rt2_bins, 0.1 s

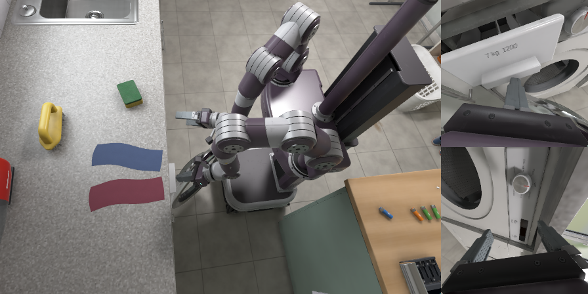R 457 -102 805, 88 -33 -33, 40 19 90, 94. L 492 137 752, 83 -10 -55, -34 -87 -35, 0. Camera 480 444 1717, -16 -40 -90, -98 14 11

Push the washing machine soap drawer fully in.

0 130 135 124 128 117 137 0 138 128 127 126 122 129 255
